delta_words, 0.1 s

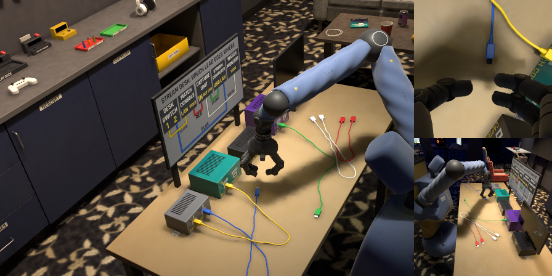R 60 1159 1397, -9 99 5, -98 -10 17, 29, tips 0 -27 159, 15 25 160, -15 25 160. Base. Camera 2022, -7 57 82, 99 13 0

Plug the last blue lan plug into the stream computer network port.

R left 18 down 14 near 37 cw 5 open 1t500499500i500500500m500500500 B500500500
